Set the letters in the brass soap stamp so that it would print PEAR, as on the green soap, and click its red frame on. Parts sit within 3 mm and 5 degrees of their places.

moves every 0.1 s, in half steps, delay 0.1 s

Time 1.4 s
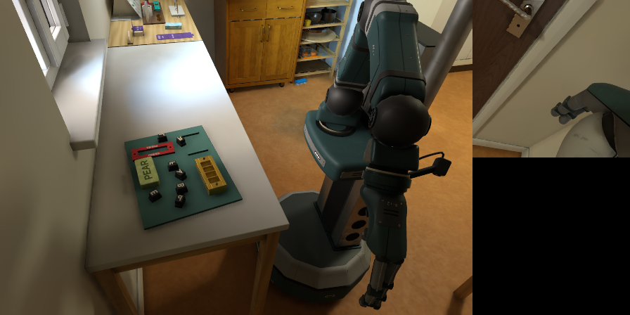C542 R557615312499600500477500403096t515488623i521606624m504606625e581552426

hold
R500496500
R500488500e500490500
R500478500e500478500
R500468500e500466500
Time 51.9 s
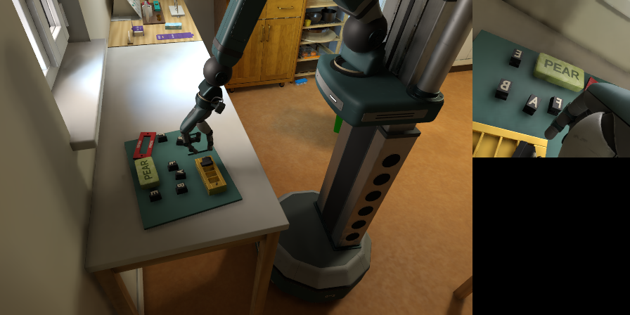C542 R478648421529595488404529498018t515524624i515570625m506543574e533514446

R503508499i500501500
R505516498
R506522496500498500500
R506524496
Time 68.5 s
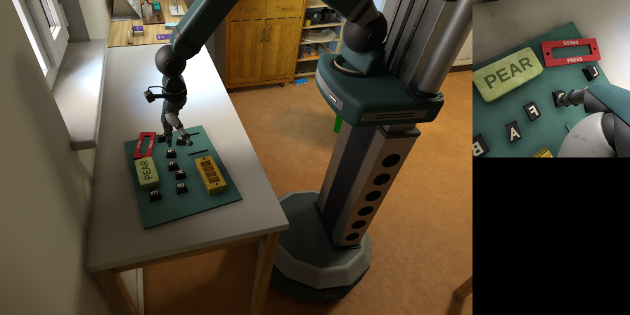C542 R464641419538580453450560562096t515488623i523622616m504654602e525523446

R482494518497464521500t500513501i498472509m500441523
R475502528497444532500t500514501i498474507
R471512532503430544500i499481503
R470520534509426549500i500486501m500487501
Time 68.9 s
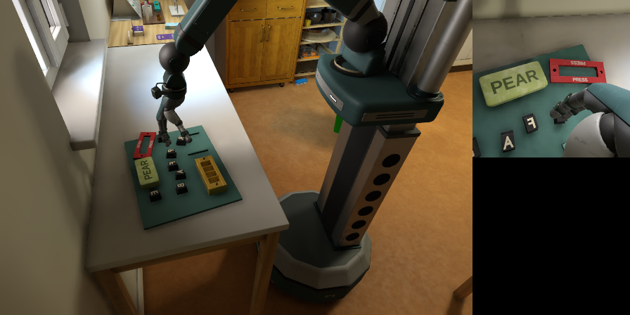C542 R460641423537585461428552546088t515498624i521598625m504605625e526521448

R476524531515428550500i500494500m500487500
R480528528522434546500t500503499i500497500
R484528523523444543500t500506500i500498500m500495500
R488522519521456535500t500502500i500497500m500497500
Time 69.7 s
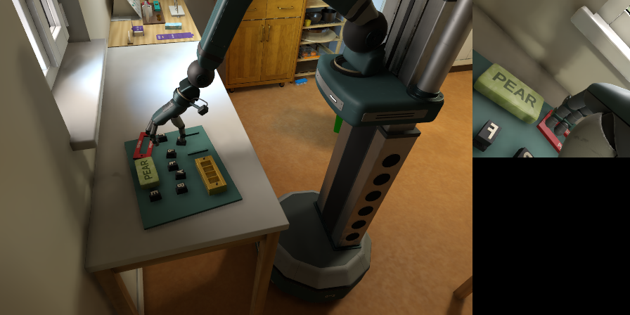C542 R451650434499600502402500479061t515508625i521584626m504584625e524523451

Rt500508500i500494500m500497500
R500502500t500503500i500495500m500495500
R500514500
R501526498t500503500i500495500m500495500
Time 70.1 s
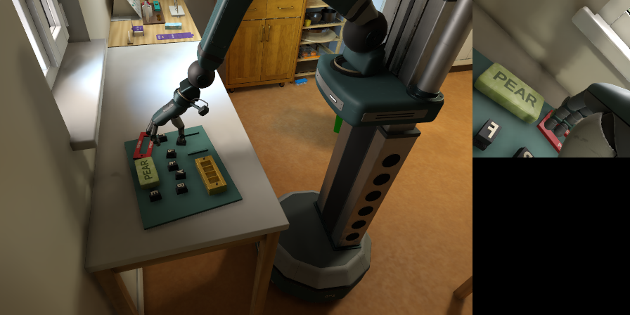C542 R451651434500600502402500478051t515514625i521579626m504581625e524523451

R501534498t500504500i500495500m500495500
R500538500i500494500m500495500
R500534500t500505500i500494500m500495500
R500526500t500505500i500494500m500495500
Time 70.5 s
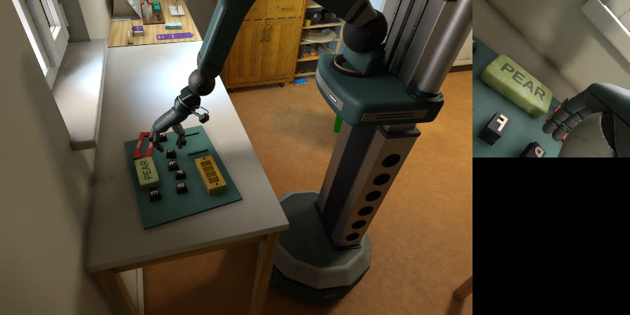C542 R451658434500600502402500478042t515517625i521573626m504575625e521528450

R502518501t500505500i500494500m500495500
R500510500t500506500i500494500m500495500
R500506500t500506500i500494500m500495500
Rt500506500i500494500m500495500
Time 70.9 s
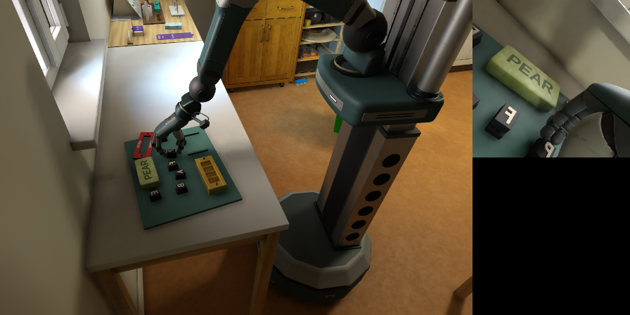C542 R452662434500600502402500479029t515523625i521566626m504569625e519531450

Rt500507499i500494500m500495500
Rt500501499i500499499m500495500
Rm500495500
Rm500495500
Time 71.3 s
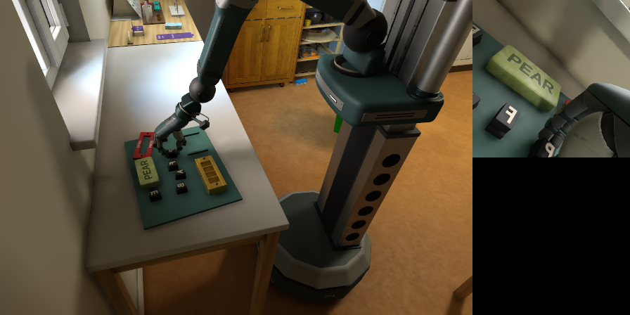C542 R452662434500600502402500479021t515526625i521562626m504563625e518531450

R500498500t500508499i500494499m500500499
R500494500t501513497i500491498m500499498
R500482500t501517496i500489497m500498498
R503468499m500496498
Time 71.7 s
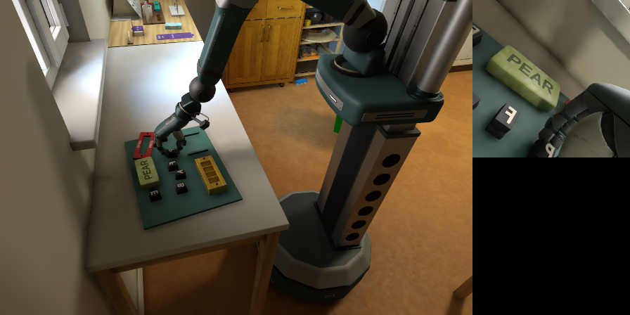C542 R452662434500600502402500478020t515526625i521561626m504562625e519531450

R509450495500498500500
R521442490500496500500
R550454476500492500500
R577474462500488500500
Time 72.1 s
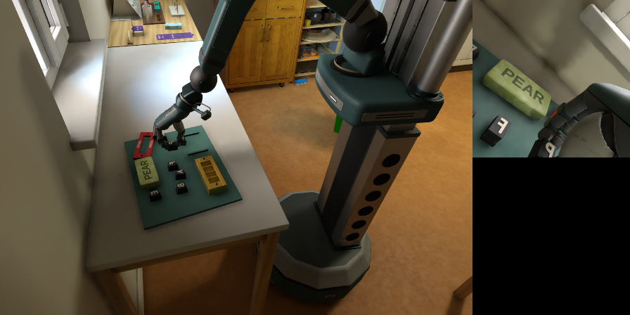C542 R454652433499600502403500477019t514527624i522561626m504562625e524523450

R586490457500488500500
R584498457500486500500
R572502462501488498500
R561504467499490497500
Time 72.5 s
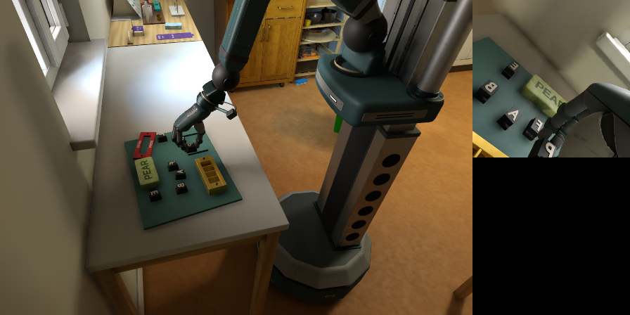C542 R471649424498600502405499468019t514527624i522561626m504562625e532515446

R543508477500492500500
R525514486500494500500
R511510492
hold
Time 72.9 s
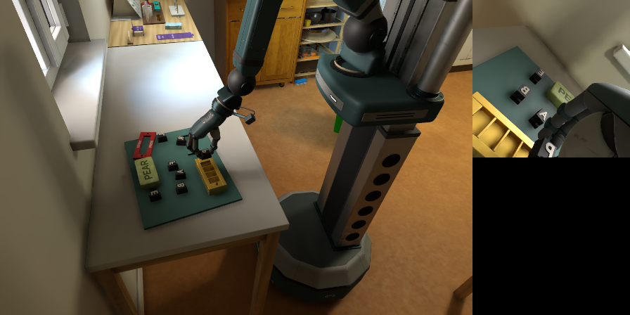C542 R481650419499600502407500462019t514527624i522561626m504562625e534515443

hold
hold
R499504497
R498510495498502499500t503515496i498489496
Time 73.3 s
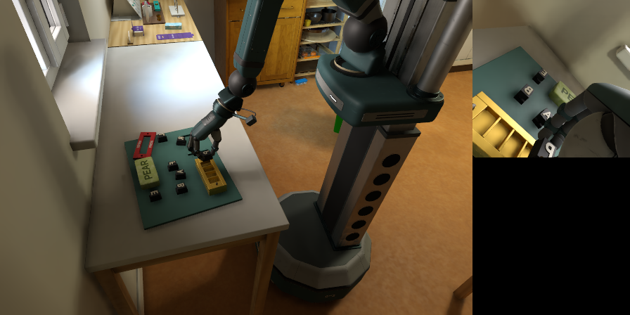C542 R481651419499600502408500462019t514527624i522561626m504562625e534515442

R497514496
R498514499500500500500
R500512500
R502508501
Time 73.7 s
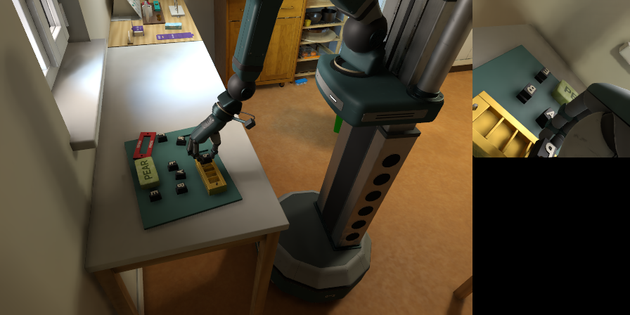C542 R481653418499600502407500462019t515527624i520561625m504562625e532517441

R502504501
hold
hold
R500500500502496501500
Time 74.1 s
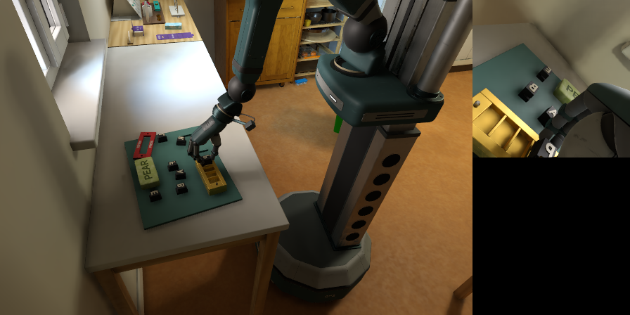C542 R481655418499600502407500462019t515527624i520561625m504562625e531518441

R497502501505494503500
R497502501504494502500
R500504500
R500506500m500497500
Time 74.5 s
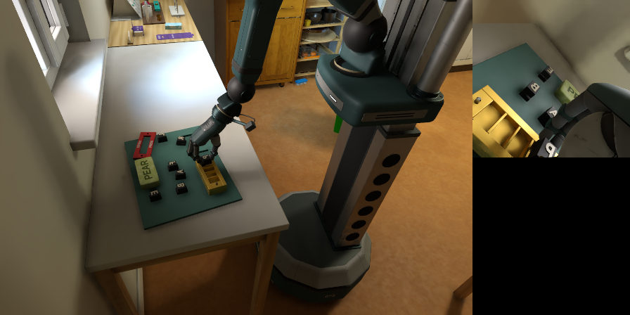C542 R481655418498600504409500459019t515527624i520561625m504562625e531518441

R500508500
R500508500
R500508500
hold
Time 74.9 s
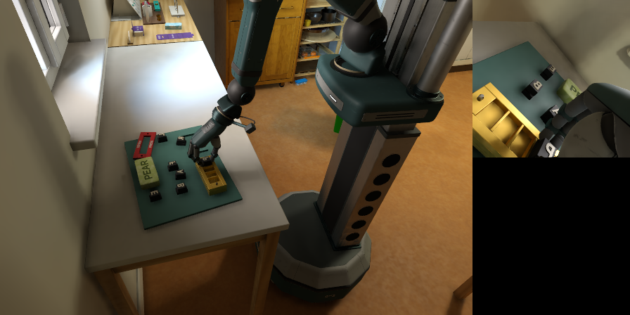C542 R481657418498600504409500459019t515527624i520561625m504561625e530519440

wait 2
R502502501t501507498i500494498m500499499
Rt499500500i500499500m500499500
Rt500498500i500502500m500502500
R502498501t500496500i500504500m500504500
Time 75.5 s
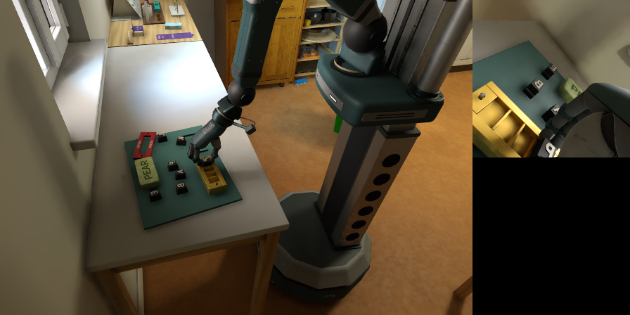C542 R481657418498600504409500459020t515526624i520562626m504562625e529520440

R502492501t501491500i500513500m500513500
R500488500t501481500i500522500m500522500
R500482500t500487500i500518500m500518500
R499476502m500510500
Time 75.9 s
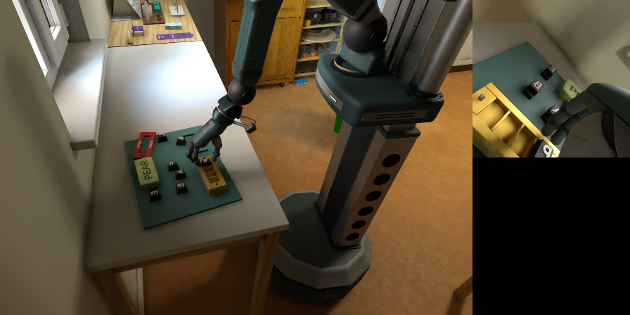C542 R481656418498600504409500459042t515517625i520574626m504574626e530519441

R499472502i501502500
R494472495
R466474470498500499500
R433480442496498498500
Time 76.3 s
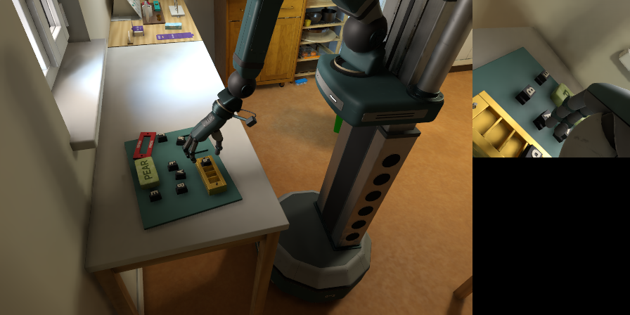C542 R481650418498600504409500459059t515509624i521584626m504584626e534515442

R410492424496498498500
R403500416496498498500
R408506419496498498500
R418512426496500500500
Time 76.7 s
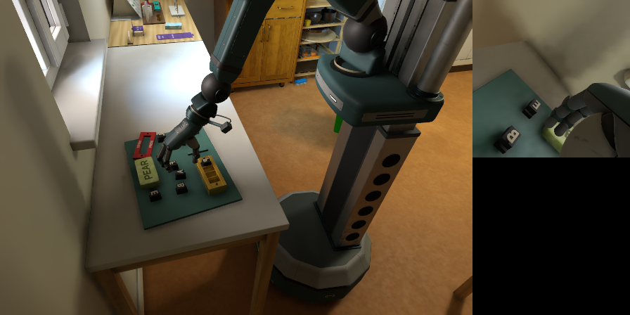C542 R463648403500600501409500458059t515509624i521584626m504584626e530521437

R436512444496500500500
R455508460
R477504480
hold
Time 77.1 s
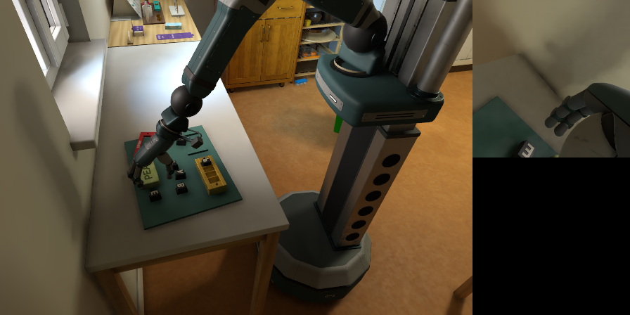C542 R448650390501600500409501458059t515509624i521584626m504584626e524531432

R500500500
hold
R500502500t500506500i500496500m500495500
R500514500
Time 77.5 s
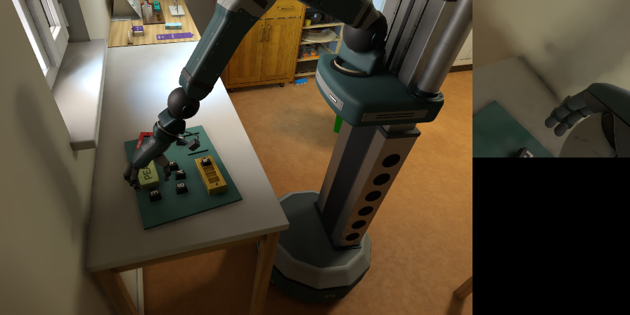C542 R447650390501600499409500457059t515509624i521584626m504584626e524532431

R500526500i500496500m500495500
R499536502t500504500i500495500m500494500
R499538502t500504500i500494500m500494500
R499534502t500504500i500494500m500494500
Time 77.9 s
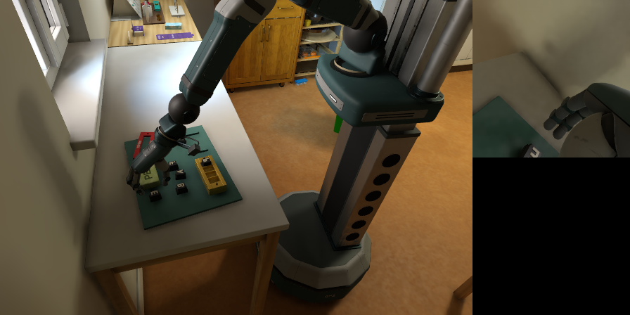C542 R447656390501600499409500457048t515515624i521579626m504578626e522536431

R500526500t500504500i500493500m500494500
R500518500t500504500i500493500m500494500
R500510500t500504500i500493500m500494500
Rt500504500i500493500m500494500
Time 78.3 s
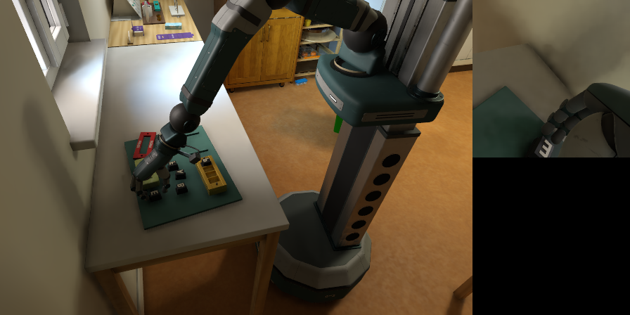C542 R447662390501600499409500458036t515520625i521570626m504570626e520540430

R500502500t500505500i500493500m500494500
Rt500505500i500493500m500494500
Rt500505500i500493500m500494500
Rt500501500m500494500
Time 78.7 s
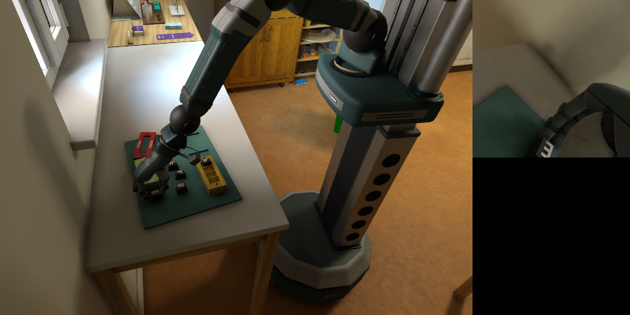C542 R447662390500600499409500458023t515525625i521562626m504563626e520540430

Rt500504499i500496499m500498499
R500498500t501510497i499494497m501498498
R500496500t501516496i499492497m501497498
R500482500t501516496i499491497m500496498
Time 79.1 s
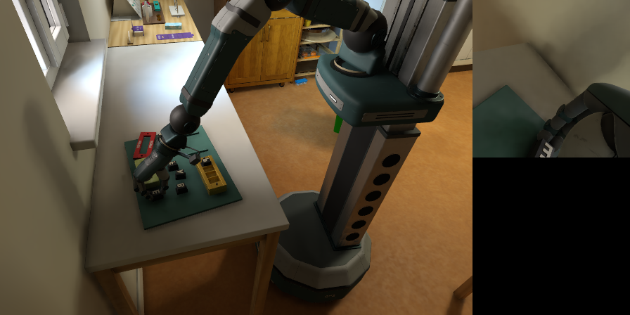C542 R447662390500600499409500457021t515524625i521559626m504561626e520540430

R502468501m500495498
R506450505t501514497
R518442513
R544454528500502500500
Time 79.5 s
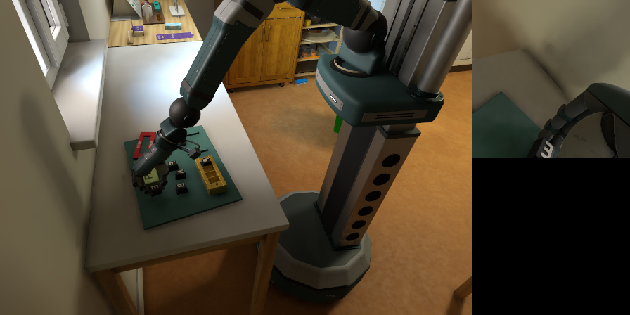C542 R447656390500600499409500458020t515526624i521560626m504561626e523535431

R571474546
R583488554500504500500
R583498557
R582502556501504498500
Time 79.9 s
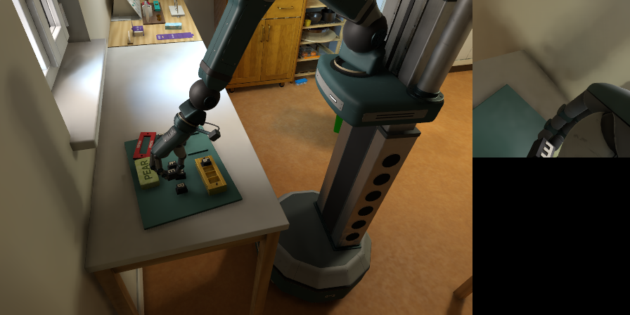C542 R461649399500600499409499459020t515526624i521560626m504561626e529522435

R577500551
R566500543501502498500
R554504535501502498500
R537510525
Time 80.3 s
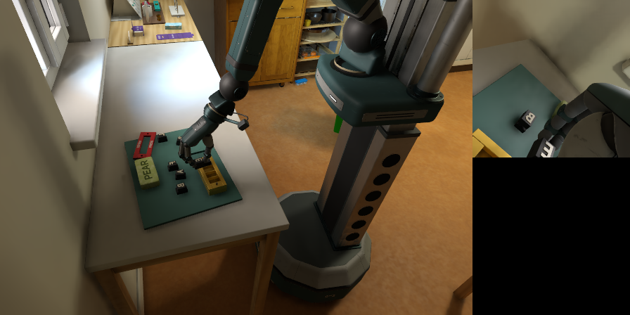C542 R478649410500600499408499461020t515526624i521560626m504561626e534515439

R522512515
R510510507
hold
hold
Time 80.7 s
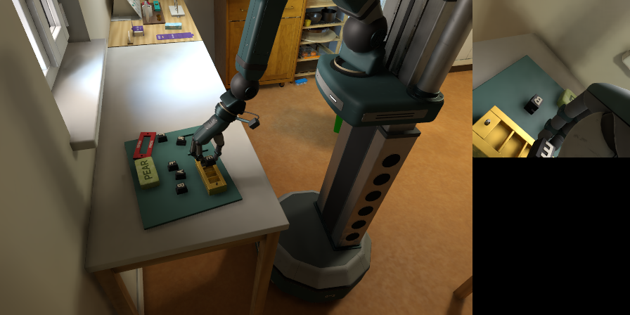C542 R483651413500600499408500462020t515526624i521560626m504561626e535515440

hold
R496504498498502499500
R494508499
R496512500
R500516500
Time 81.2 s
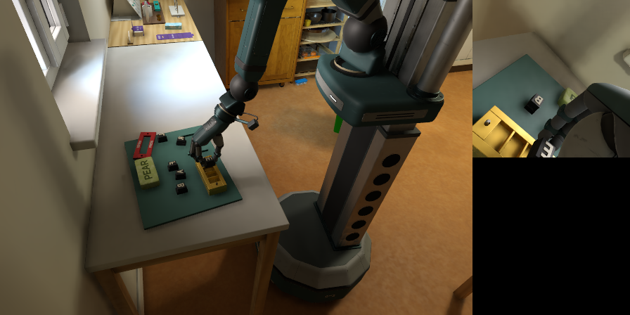C542 R483652413501600499407500463020t515526624i521560626m504561626e534516439

R500520500
R500518500
R499516502
R499512502
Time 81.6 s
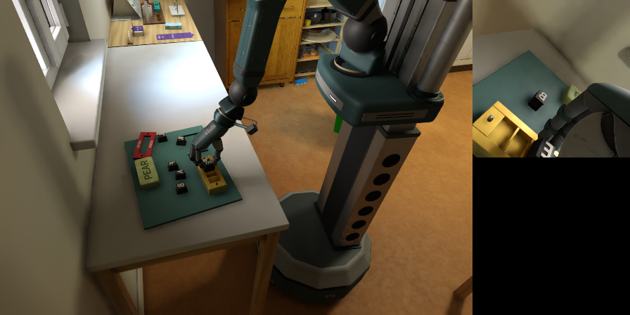C542 R483656413501600499407500463020t515526624i521560626m504561626e531519438

hold
R500502500
hold
hold
R502500501t501510497i500493497m500496498
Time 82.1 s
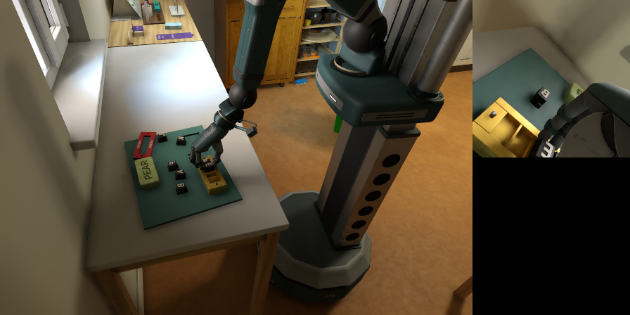C542 R483657413501600499407500463020t515526624i521560626m504561626e530520438

R502502501t500503499i500498499m500499499
R502500501t500499500i500501500m500501500
R502498501t500497500i500503500m500503500
R502492501t500495500i500505500m500505500
